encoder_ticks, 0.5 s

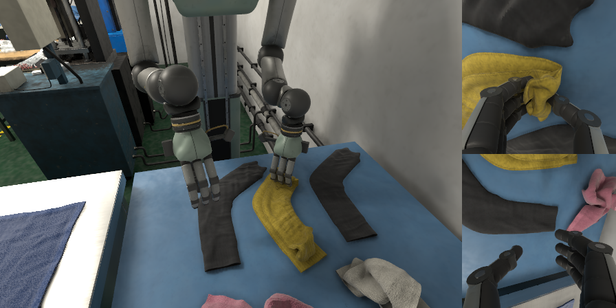R joints 1 2 -14 110 -9 -88 14, 525 -126 981, 37 6 -93, 92 14 37, 50, tips 0 -35 145, 23 32 146, 0 33 147, -23 33 146. L joints -13 -4 -17 105 37 -80 -67, 409 135 861, 18 -8 -98, -70 69 -18, 18, tips 0 20 144, 23 -16 147, 0 -17 147, -23 -16 147. Torso joints 935. Base. Camera 898 -130 1378, -77 15 -62, 21 98 -2
2058,2070,1888,3299,1947,1041,2211,50,0,-35,145,23,32,146,0,33,147,-23,33,146,1903,2003,1855,3238,2472,1132,1288,18,0,20,144,23,-16,147,0,-17,147,-23,-16,147,935,0,0,2048

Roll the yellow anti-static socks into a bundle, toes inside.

2058,2070,1888,3300,1948,1040,2211,50,0,-35,145,23,33,146,0,33,146,-23,33,146,1949,2035,1810,3206,2499,1083,1319,0,0,-1,138,23,-5,143,0,-3,143,-23,-4,143,935,0,0,2048
